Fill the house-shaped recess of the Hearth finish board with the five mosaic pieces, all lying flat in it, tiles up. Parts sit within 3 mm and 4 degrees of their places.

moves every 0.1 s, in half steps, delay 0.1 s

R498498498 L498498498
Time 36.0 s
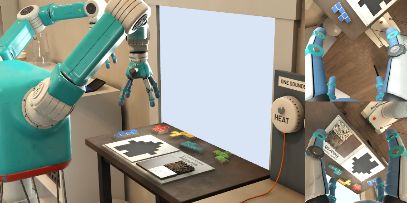C516 R490615654500600500442500582126t500427623i572500623m500572623r428500623e485536586 L447599738500600500558500418126t500573623i573500623m500427623r427500623e380559763

B505500497
B517500489
B532499477
B543499468
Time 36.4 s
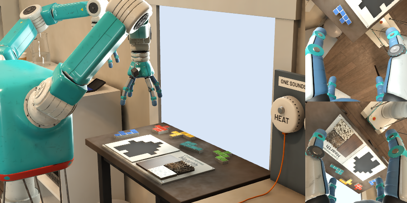C516 R496614655500600500444500583126t500427623i572500623m500572623r428500623e490536587 L455599740501600500555499417126t500573623i573500623m500427623r427500623e390559767

L510500502 B550499464
R498496500 B551498463
L498496498 B546497472
B534496484
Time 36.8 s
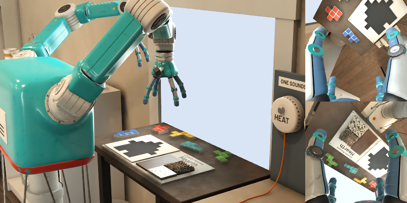C516 R513615655500600500454500589126t500427623i572500623m500572623r428500623e498536588 L482599744500600500546500411126t500573623i573500623m500427623r427500623e415559776

L492496500 B519495497
hold
L488492496
hold
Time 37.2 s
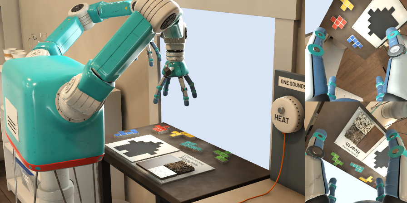C516 R519615656500600500455500589126t500427623i572500623m500572623r428500623e504536589 L489599746500600500544500410126t500573623i573500623m500427623r427500623e427559781

hold
hold
hold
hold
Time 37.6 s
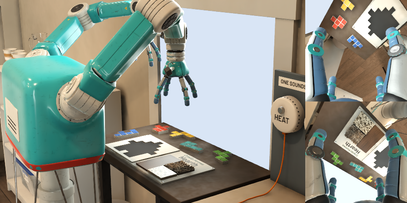C516 R519615656500600500455500589126t500427623i572500623m500572623r428500623e504536590 L489599746500600500545500411126t500573623i573500623m500427623r427500623e427559781

hold
hold
B500500500
Ri502500499r498500499
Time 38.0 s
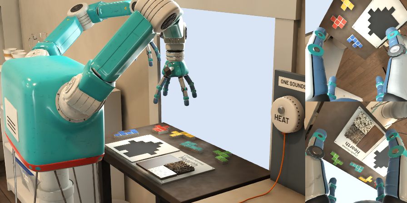C516 R520615656500600500455500589126t500427623i572500623m500572623r428500623e504536590 L490599746500600500545500411126t500573623i573500623m500427623r427500623e427559780

Ri509500496r491500496
Ri512500494r488500494
Ri520500488r480500488
hold
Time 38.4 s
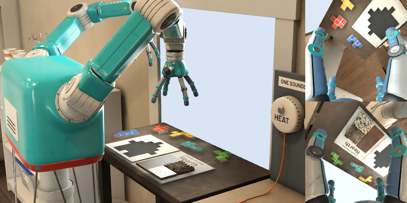C516 R519615656500600500455500589126t500427623i581500619m500572623r419500619e504536590 L489599746500600500545500411126t500573623i573500623m500427623r427500623e427559780

Ri512500491r488500491
Ri506500495r494500495
hold
Rt500501500m500499500
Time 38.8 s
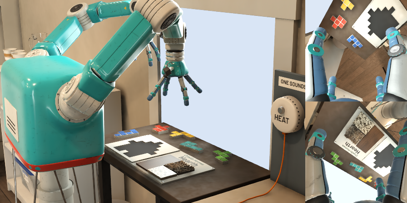C516 R519615656500600500455500589126t500427623i595500610m500572623r405500610e504536590 L489599746500600500545500411126t500573623i573500623m500427623r427500623e427559781

R506502504500494500500t500509500m500491500 L486496506
R520512512500482500500t500512500m500488500 L468496516
R536526524500468498500t500511500m500489500 L446498532
R550538532500456498500t500508499m500490499 L426498546
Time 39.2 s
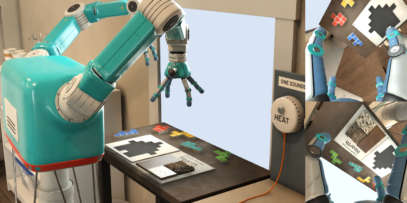C516 R523617658500600500447500585113t500437624i596500609m500563624r404500609e506537591 L485599749500600500545500411126t500573623i573500623m500427623r427500623e424559782

R556544536500450500500t500507500m500490500 L416496552
R558546538500448500500m500489500 L412496552
R558548536502448500500t500506500m500488500 L424496544
R556550534502448500500t500506500m500489500 L444498532
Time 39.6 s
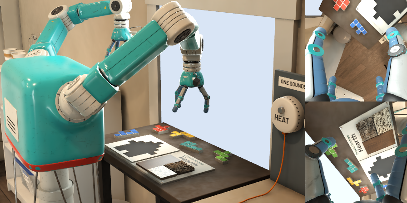C516 R535627666500600499419500559093t500445623i596500609m500551623r404500609e515547600 L467599760501600500545500411126t500573623i573500623m500427623r427500623e405561790

R554554534502448498500t500507500m500489500 L468498518
R554556534500448498500t500508500m500495500
R552556534500448498500t500508500m500495500
R552558532502446500500t500508500
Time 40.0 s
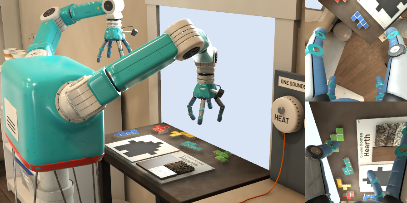C516 R549642675500600499402500518073t500455623i596500609m500541623r404500609e524563611 L462599763500600500545500410126t500573623i573500623m500427623r427500623e397563792

R548560530502448500500t500499500
R546562528502448498500t500507499i499500501m500487497r501500501
R538562524500450498500t500504500i500500499m500499500r500500499
R532562520500452498500t500509499i499500501m500490498r501500501
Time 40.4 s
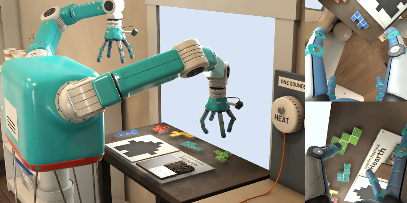C516 R558654680500600500401500484062t500459623i596500609m500534622r404500609e527574618 L462599763500600500545500411126t500573623i573500623m500427623r427500623e397563791

R522556514502460500500t500501500i501500499m500505501r499500499
R512544508502470500500
R504526502500482498500
R498508500500492498500
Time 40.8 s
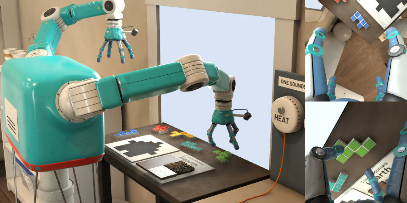C516 R562666683499600500409499458060t500462623i595500610m500536623r405500610e528587624 L462599763500600500545500411126t500573623i573500623m500427623r427500623e397563791

Rm500502500
hold
R500496498
hold
L496496500
R498494498 L496494500
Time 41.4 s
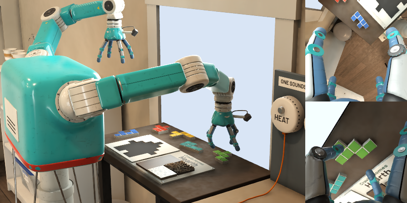C516 R562666683500600500410500456063t500462623i595500610m500538623r405500610e528587624 L462599763500600500545500411126t500573623i573500623m500427623r427500623e397563791

R498492498 L496494498
hold
hold
R498502500
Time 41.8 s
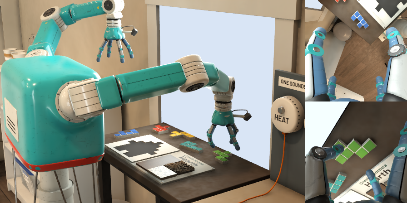C516 R562666683500600500410500456063t500462623i595500610m500538623r405500610e528587623 L461599763500600500545500411126t500573623i573500623m500427623r427500623e397563791

R498528498
R498554494
R498554496
R498536498
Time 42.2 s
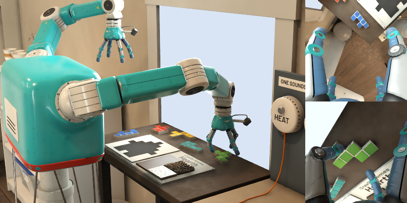C516 R562672682500600500410500456063t500462623i595500610m500538623r405500610e529591624 L461599763500600500545500411126t500573623i573500623m500427623r427500623e397563791

R498516500
R498502500
hold
hold
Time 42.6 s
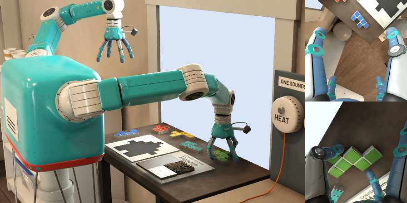C516 R562678682500600500410500456063t500462623i595500610m500538623r405500610e529594625 L461599763500600500545500411126t500573623i573500623m500427623r427500623e397563791

Rt500504500m500496500
Rt500511500m500488500
Rt500512500
Rt500506500m500494500
Rt500507497i500500499m500489496r500500499
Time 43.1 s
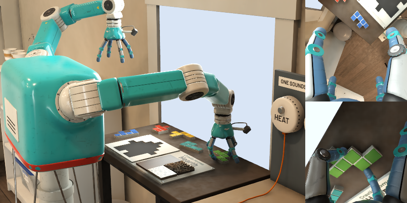C516 R562677682500600500410500456048t500470624i595500610m500531624r405500610e529594625 L461599763500600500545500411126t500573623i573500623m500427623r427500623e397563791

Rt500516493i498500502m500475489r502500502
Rt500525487i495500504m500464479r505500504
Ri495500504m500465481r505500504
Rt500525488i494500504m500465481r506500504
Ri495500504r505500504
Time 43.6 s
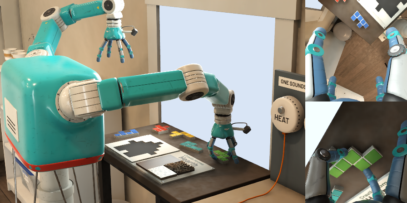C516 R562678682500600500410500456045t500471622i590500614m500529622r410500614e529594625 L461599763500600500545500411126t500573623i573500623m500427623r427500623e397563791

Ri494500504r506500504
Ri494500504r506500504
Ri497500502r503500502
Ri505500496r495500496
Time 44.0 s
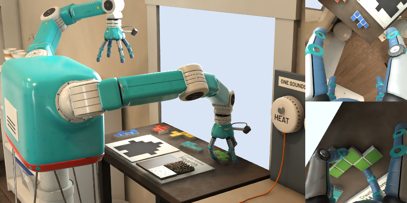C516 R562678682500600500410500456045t500472622i584500618m500529622r416500618e529594625 L461599763500600500545500411126t500573623i573500623m500427623r427500623e397563791

Ri507500495r493500495
Ri507500494r493500494
Ri509500493r491500493
Ri509500492r491500492
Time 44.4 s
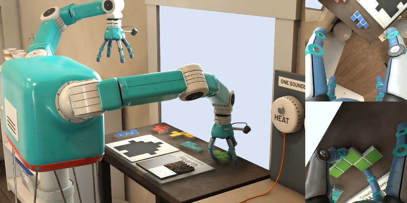C516 R562678682500600500410500456045t500472622i588500615m500529622r412500615e529594625 L461599763500600500545500411126t500573623i573500623m500427623r427500623e397563791

Ri508500493r492500493
hold
hold
hold
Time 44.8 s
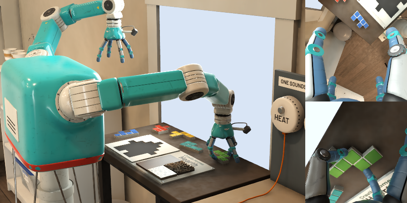C516 R562678682500600500410500456045t500472622i597500607m500529622r403500607e529594625 L461599763500600500545500411126t500573623i573500623m500427623r427500623e397563791

hold
R498484498
R496468500
R476454510e496460500
R452448520
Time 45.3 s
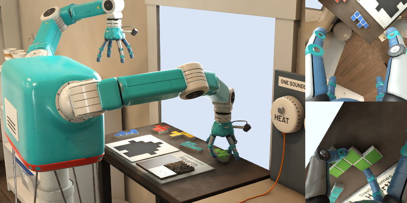C516 R561674682500600500410500456045t500472622i598500607m500529622r402500607e528589624 L461599763500600500545500411126t500573623i573500623m500427623r427500623e397563791

R428454532500498500500
R410468540500496500500
R402478546
R400482546500498500500
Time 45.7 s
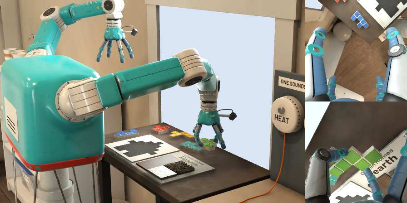C516 R548666689500600500411500455045t500472622i598500607m500529622r402500607e527582626 L461599763500600500545500411126t500573623i573500623m500427623r427500623e397563791

R398488546500496500500
R398494546
R400498546500498502500
R402500546500496502500
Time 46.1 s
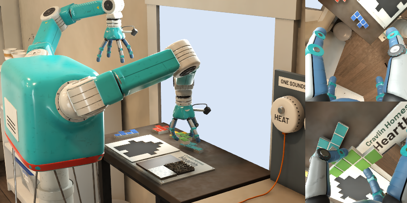C516 R526664699500600500412500453045t500472622i598500607m500529622r402500607e521577635 L461599763500600500545500411126t500573623i573500623m500427623r427500623e397563791

R406506544
R416510538502498500500
R436514528502498500500
R456518520500498500500
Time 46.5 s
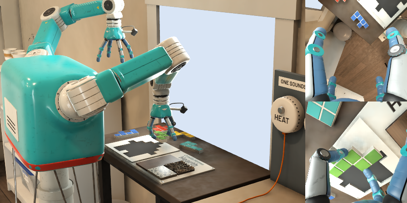C516 R504666710500600501413500451045t500472622i598500607m500529622r402500607e513577647 L461599763500600500545500411126t500573623i573500623m500427623r427500623e397563791

R478510510
R492502502
hold
hold
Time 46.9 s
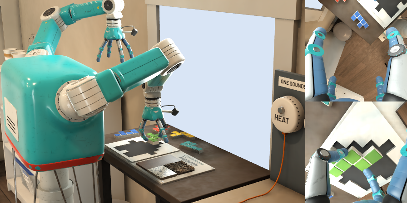C516 R500669712500600500413500451045t500472622i598500607m500529622r402500607e511579650 L461599763500600500545500411126t500573623i573500623m500427623r427500623e397563791

L498498500
R500500498
R500506496
R500508496
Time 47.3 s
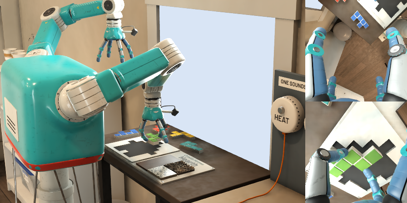C516 R500669711500600500413500450045t500472622i598500607m500529622r402500607e511579650 L461599763500600500545500411126t500573623i573500623m500427623r427500623e397563791

R498508496500498500500
R498508498
R498508500
R500508500
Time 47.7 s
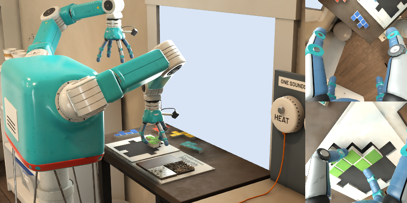C516 R500671711500600500414500450045t500472622i598500607m500529622r402500607e512580650 L461599763500600500545500411126t500573623i573500623m500427623r427500623e397563791

R500508500
R500506500
R498504498
R498504498
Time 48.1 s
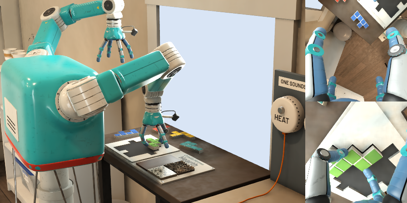C516 R500674711500600500414500450045t500472622i598500607m500529622r402500607e511582650 L461599763500600500545500411126t500573623i573500623m500427623r427500623e397563791

R498504498
R498504500
R498502500
R500500500
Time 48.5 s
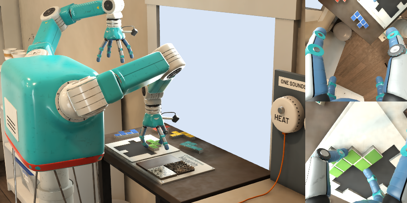C516 R500676711500600500414500450045t500472622i598500607m500529622r402500607e511583651 L461599763500600500545500411126t500573623i573500623m500427623r427500623e397563792

hold
R500498498
hold
hold
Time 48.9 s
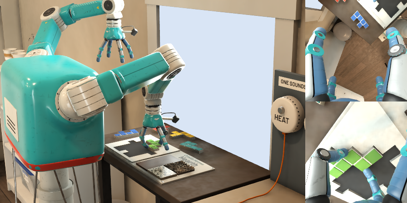C516 R500676711500600500414500450045t500472622i598500607m500529622r402500607e511583651 L461599763500600500545500411126t500573623i573500623m500427623r427500623e397563792

Rt500523489m500466482
Rt500512496m500482494
Rt500499500m500500501
Rt500498500m500501500
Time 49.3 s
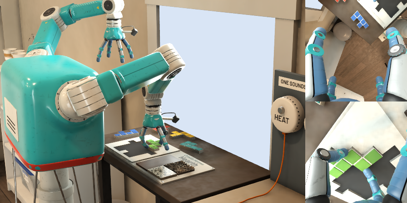C516 R500676711500600500414500450045t500471622i598500607m500530622r402500607e511583651 L461599763500600500545500411126t500573623i573500623m500427623r427500623e397563792

Rt500497500m500502500
Rt500497500m500503500
Rt500495500i500500501m500505500r500500501
Ri499500501m500505500r501500501
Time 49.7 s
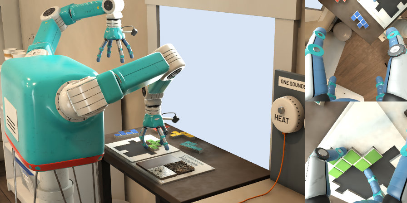C516 R500676711500600500414500450052t500467622i598500607m500533623r402500607e512583650 L461599763500600500545500411126t500573623i573500623m500427623r427500623e397563792

hold
Rt500498501
Ri499500501r501500501
hold
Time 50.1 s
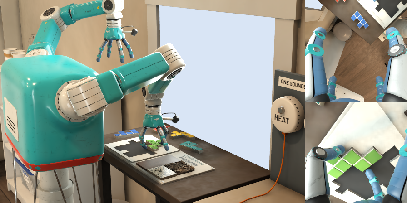C516 R500676711500600500414500450060t500464623i597500608m500537623r403500608e512583651 L461599763500600500545500411126t500573623i573500623m500427623r427500623e397563792

Rt500499500
hold
Rt500499500
Rt500499500
hold
Rt500499500
R498500500
hold
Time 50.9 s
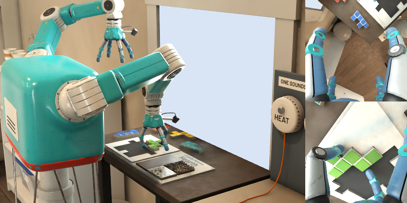C516 R500676711500600500413500450061t500463623i596500608m500537623r404500608e511583651 L461599763500600500545500411126t500573623i573500623m500427623r427500623e397563792

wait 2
Rt500499501 Li504500498r496500498
Li512500494r488500494
Li515500492r485500492
Li516500491r484500491
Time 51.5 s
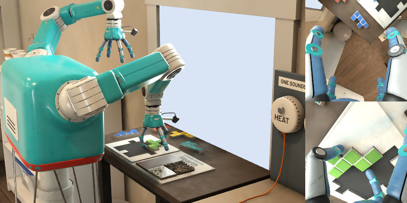C516 R500676711500600501413500450061t500463623i596500608m500537623r404500608e511583651 L461599763500600500545500411126t500573623i579500620m500427623r421500620e397563792

Li513500491r487500491
Li510500492r490500492
hold
hold
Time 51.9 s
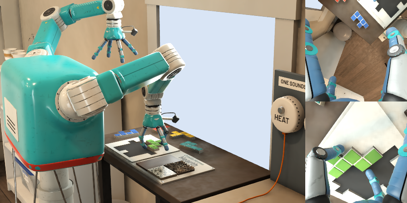C516 R500676711500600501413500450061t500463623i596500608m500537623r404500608e511583651 L461599763500600500545500411126t500573623i595500610m500427623r405500610e397563792

R498482500 L502516496500514500500t500495500m500505500
R500464498e498474494 L508538492500530502500
R504444492500504500500 L512562488500544502500t500495500m500505500e512516506
R508434480500506500500t500501499 L512578484500556500500t500496500m500504500e514522508
